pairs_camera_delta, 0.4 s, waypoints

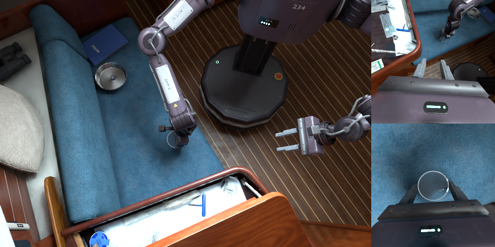R -45 68 1267, -23 34 91, -19 -93 30, 81. L 306 60 892, -67 22 71, 0 -96 29, 36. Camera 1760, -1 -30 -96

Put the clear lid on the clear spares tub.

R: position x=+0 y=+0 z=+1 rotation rx=-0.2 ry=+0.2 rz=+0.1 grip=+15 | L: position x=+0 y=-1 z=+0 rotation rx=+0.1 ry=+0.3 rz=+0.1
